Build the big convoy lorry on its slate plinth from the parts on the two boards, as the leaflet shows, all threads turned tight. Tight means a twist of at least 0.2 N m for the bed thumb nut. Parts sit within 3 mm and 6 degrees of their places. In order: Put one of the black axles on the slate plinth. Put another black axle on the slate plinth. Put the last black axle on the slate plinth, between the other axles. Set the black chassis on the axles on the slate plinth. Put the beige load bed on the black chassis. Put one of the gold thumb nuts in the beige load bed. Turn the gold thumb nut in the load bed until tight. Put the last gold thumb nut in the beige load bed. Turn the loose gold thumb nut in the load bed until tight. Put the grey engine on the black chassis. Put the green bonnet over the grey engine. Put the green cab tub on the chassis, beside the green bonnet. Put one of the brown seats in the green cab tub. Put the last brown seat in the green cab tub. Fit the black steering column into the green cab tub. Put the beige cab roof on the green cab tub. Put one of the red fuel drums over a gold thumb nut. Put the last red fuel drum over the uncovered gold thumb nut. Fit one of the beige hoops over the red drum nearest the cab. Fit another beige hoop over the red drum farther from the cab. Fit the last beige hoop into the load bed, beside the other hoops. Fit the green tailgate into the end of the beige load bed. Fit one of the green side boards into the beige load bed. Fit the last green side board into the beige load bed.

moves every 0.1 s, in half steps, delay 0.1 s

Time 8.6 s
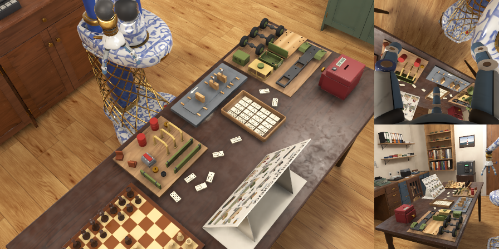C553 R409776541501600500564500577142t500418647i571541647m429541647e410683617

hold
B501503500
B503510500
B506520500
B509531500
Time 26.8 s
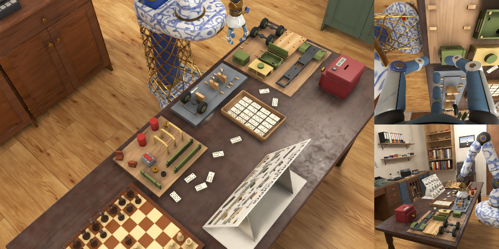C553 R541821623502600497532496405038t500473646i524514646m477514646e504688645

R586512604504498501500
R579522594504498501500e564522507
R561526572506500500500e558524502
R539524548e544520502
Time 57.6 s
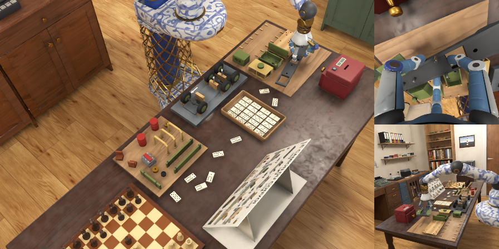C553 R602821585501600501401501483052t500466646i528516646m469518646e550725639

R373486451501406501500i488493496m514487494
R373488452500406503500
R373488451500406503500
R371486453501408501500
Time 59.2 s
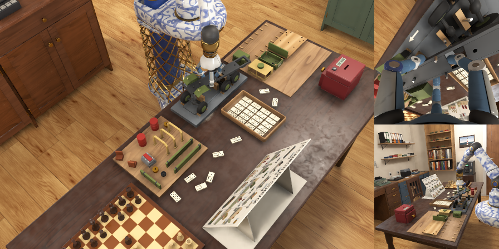C553 R501816546500600500593500464052t500466646i528516646m469517646e493702609

R480522491499484501500
hold
hold
hold
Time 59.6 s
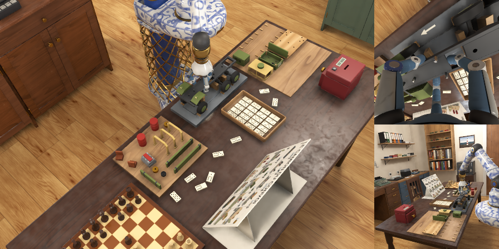C553 R495820543500600500598500480052t500466646i528516646m469517646e489705605

Ri490493497m515486494
hold
hold
hold
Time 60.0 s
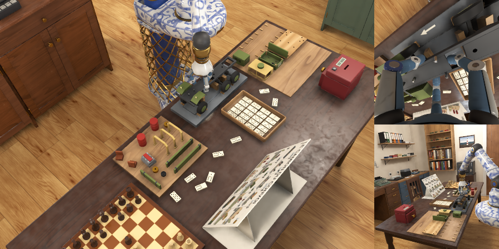C553 R495820543500600499598500480052t500465646i528516646m469517646e490705605

hold
R500500500
R501502501i491494497
R501504501500498500500
R501504501
R500504500
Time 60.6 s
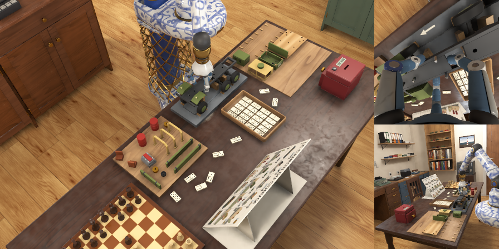C553 R495821543500600499598500481052t500466646i528516646m469517646e490705605

R501502499
R501504499
R500506500
R500510500
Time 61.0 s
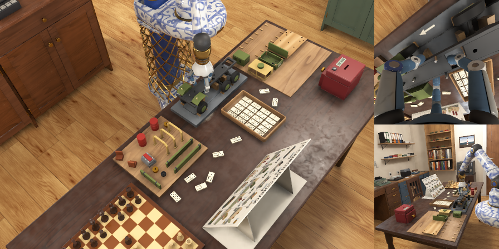C553 R495822543500600499598500481052t500466646i528516646m469517646e490705604

R500510500t499514496i492494497
R500510500
R499510501
R500510500
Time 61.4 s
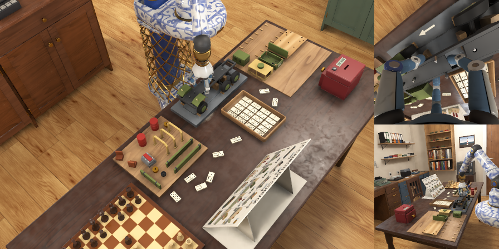C553 R495824543500600499598500481052t500465646i528516646m469517646e490707603

R500510500
R500510500
R500510500
R500510500t499514495i493494498m515485493
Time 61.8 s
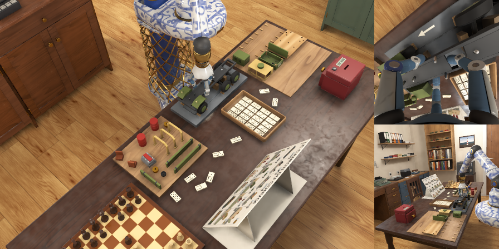C553 R495827543500600500598500481052t500465646i528515645m469517646e490708602

R500510500
R500510500
R500512500
R500510500t499514496i493495498m513486495
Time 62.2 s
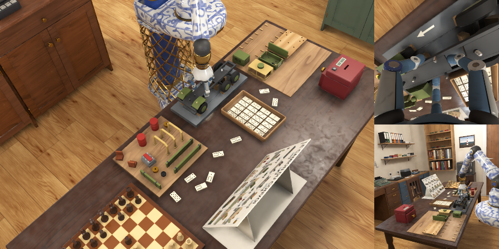C553 R495829543500600500598500481052t500465646i528515646m469517646e490709601

R500510500
R500510500
R501510501t499514496m515485494
R501508501
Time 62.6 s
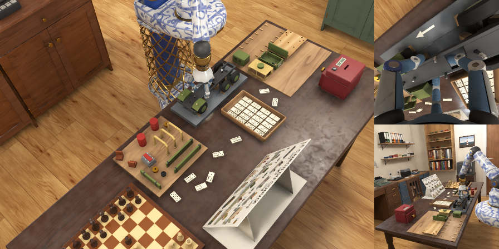C553 R495831543500600499598500481052t500465646i528515646m469517646e490710600

hold
Rt499514496m513486494
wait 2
Rt500509498i495497499m508492497
Rt500501500i499500500m501498500
Rt500499500i501500500m499500500
Rt500499500i501501500m499500500
Rt500498500i502501500m499501500
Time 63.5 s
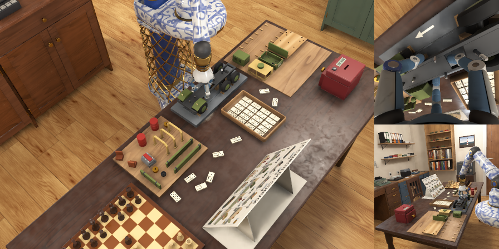C553 R496832543499600499598500481056t500463646i529516646m467518646e491710600

Rt500498500i503501500m498501500
Rt500497500i503502500m497501500
hold
Rt500499500i503503500m499501500
hold
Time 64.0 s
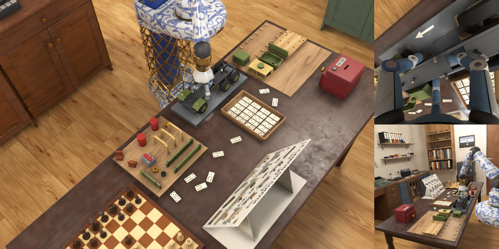C553 R496832543500600499598500480062t500460646i533518647m465519646e491710600

Ri502502500
hold
Rm500501500
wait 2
R500476500t500495500i504503500m496502500
R500448500t500490500i509506500m491505500
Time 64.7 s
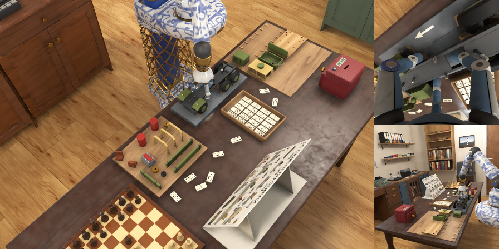C553 R496832543500600499598500480064t500460646i535520647m465520646e490709600

R506416506t500485500i513508500m487508500e506460542
R518404516t500483500i515509500m485509500
R554432543503498500500t500482500i516509500m484509500
R585472568t500483500i516509500m484509500
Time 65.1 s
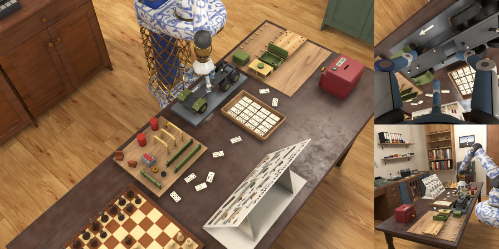C553 R498814545500600499598500481098t500442647i549528647m451528646e492700611

R602496582t500482500i516509500m484509500
R604498585t500486501i515508500m486508500
R604498585t500492501
R603500584t500495500
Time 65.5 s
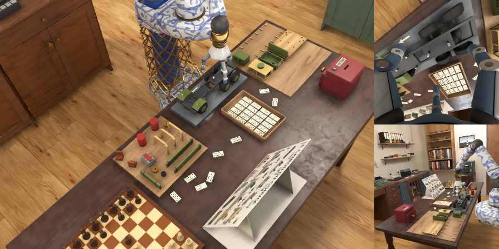C553 R519813563499600500598501481142t500421647i569540647m431540647e500696621

R603500584t500496499m499501500
R603498584t500498499
R603498584
R603500584501498499500t500501500
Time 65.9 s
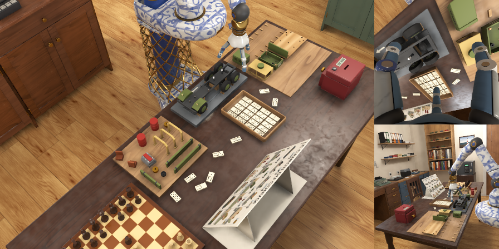C553 R538813578499600500598501481142t500417647i572541647m429541646e505694627

R603500584
R604500582
R604498582
R603500584
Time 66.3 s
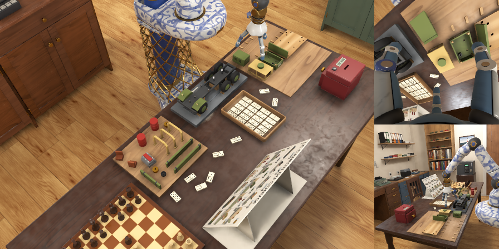C553 R563813599499600500598501482142t500418647i571541647m429541646e516696635

R603500584
R603500584500498497500
R603500584
R602504582
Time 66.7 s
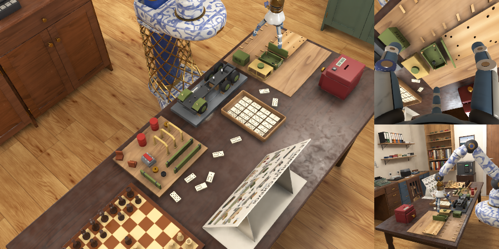C553 R582813614499600500598501482142t500418647i571541647m429541646e524699639

R597526578
R586552570
R561582550
R535598530
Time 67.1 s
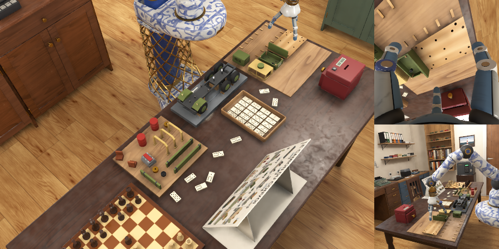C553 R604820632499600501598501483142t500418647i571541647m429541646e541712645

R517588514
R507562504
R503530500
R499510499
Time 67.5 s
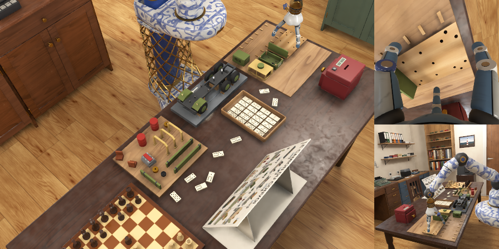C553 R608836635499600501598501482142t500418647i571541647m429541646e548720645

hold
hold
hold
hold
hold
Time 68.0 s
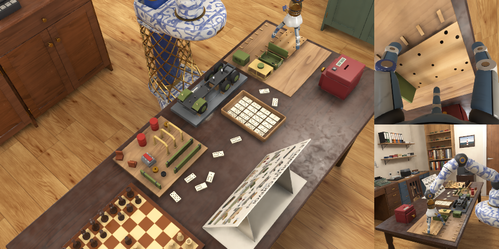C553 R607837635500600501598500483142t500418647i571541647m429541646e548719645

R504512496
R506526492499502499500
R504532493
R501528499
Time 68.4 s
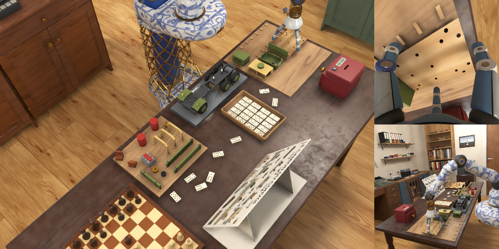C553 R608841634501600500598500482142t500418647i571541647m429541646e550722644

R500516500
hold
R499500499
Rt500505500i495498500m505497500
hold
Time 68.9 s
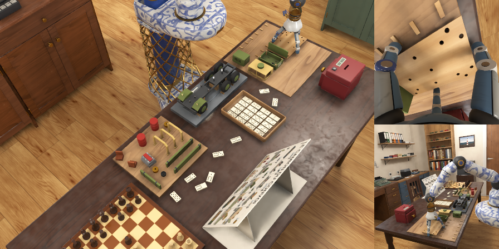C553 R608843634501600500598499482142t500418647i570540647m430540647e550724644

Rt500505500
Rt500504500i503501499m504498500
Rt500504500m504497500
Rt500504500m500499500
Rt500502501i495498501m503498501
Rt500505502i489494503m508495502
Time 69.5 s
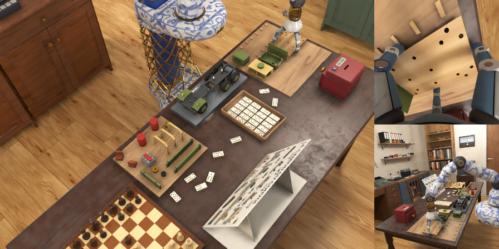C553 R608843634501600500598500482139t500424646i570540646m435538646e550724644

Rt500509503i485492504m514491503
hold
Rt500510503i490494503
hold
Rm511492503
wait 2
R500474500
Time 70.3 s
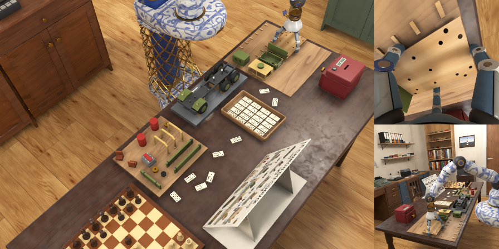C553 R608843634500600500598500482134t500424647i565537648m437537647e550724644

R499444499
R490410493m511491503
R476392482
R442410459
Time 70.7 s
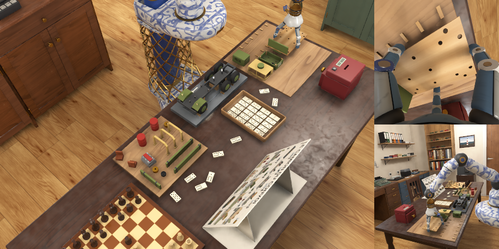C553 R608833633501600500598499482133t500424647i565537648m437537647e546717645

R411442436
R393470423
R387480420i492495503m511490503
R384484420
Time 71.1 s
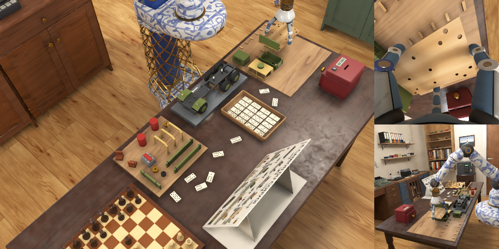C553 R588819620502600500598498482133t500424647i565537648m437537647e528701639

R384486420
R386486419
R387486420500502503500
R387486420
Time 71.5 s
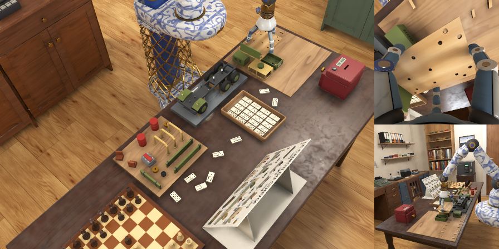C553 R565816603502600500598498482133t500424647i565537648m436536647e514695634

R387488420
R386490419
R387494420
R390498423t499510502i493495502m511489502
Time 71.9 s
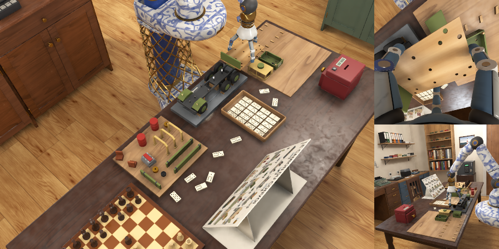C553 R541814586502600500598498481133t500424647i565537648m436536647e503693629

R398502429
R422512447
R451520467t499509502
R479516484
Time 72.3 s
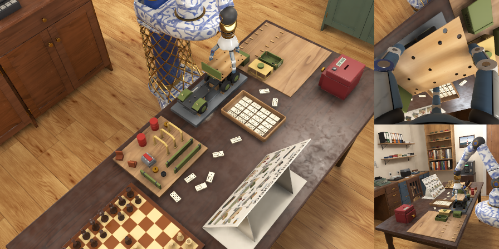C553 R523815573502600500598499481133t500424647i565537648m436536647e498694624

hold
R500498500
Rt499510502i494496501
R500498500499500501500
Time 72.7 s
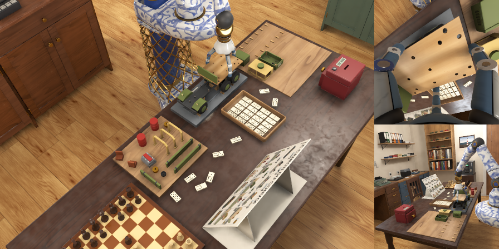C553 R520817571501600500598499481133t500423647i565536648m436536647e498695622

hold
hold
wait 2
R501500501
R503504500
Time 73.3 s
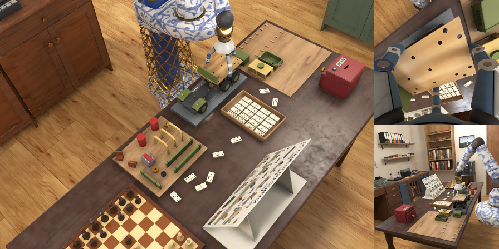C553 R520817571501600499598499481133t500423647i565536648m436536647e498695622

R503506500t499510503i495497502m511489503
Rt499510503
R501504501t499510502
R500506500t499510502
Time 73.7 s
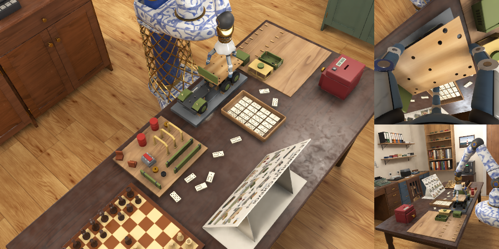C553 R521818571500600499598499481134t500423647i565537648m436536647e498695621

R500510500t499510502
R500510500t499510502
R500510500t499510502i495496501
R500510500t499510502
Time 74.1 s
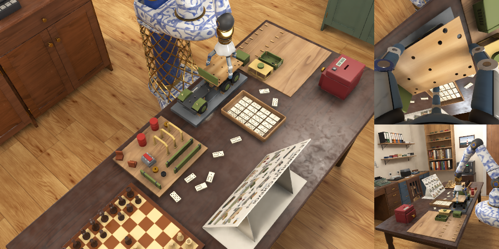C553 R521821571500600499598499481134t500423647i565537648m436536648e499696620

R499510501t498510502
R499510501t498510502
R500510500t498510502m511489502e511506497
R500510500t498510502
